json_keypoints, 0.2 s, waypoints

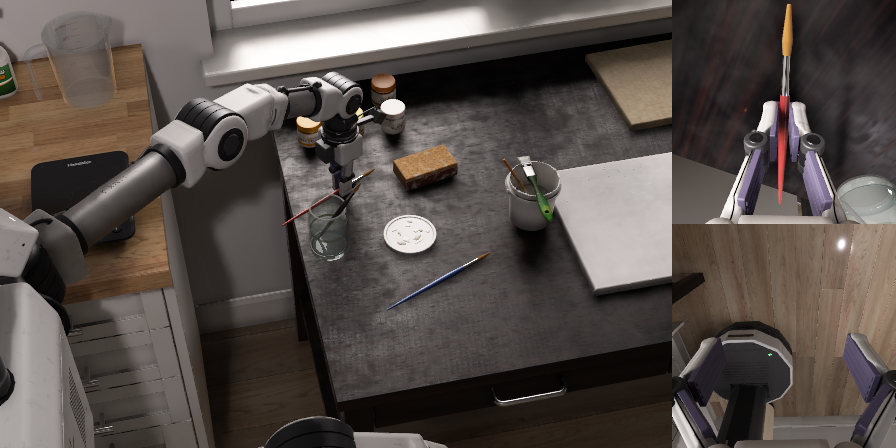R 679 -248 115, 0 0 -100, 0 -100 0, 96. L 605 658 15, -1 0 -100, 46 -89 0, 8. Camera 354 -859 1493, 11 69 -72, 98 -19 -4
{"right": {"points": [679.6, -247.9, 234.8, 679.3, -190.0, 114.8, 679.3, -306.0, 114.9]}, "left": {"points": [605.3, 658.4, 135.1, 611.1, 646.0, 15.1, 598.1, 670.8, 15.1]}}

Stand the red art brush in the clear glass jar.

{"right": {"points": [679.6, -247.7, 234.9, 679.5, -189.7, 114.9, 679.5, -305.7, 114.9]}, "left": {"points": [604.3, 658.8, 155.4, 609.4, 649.6, 35.4, 600.1, 667.6, 35.3]}}
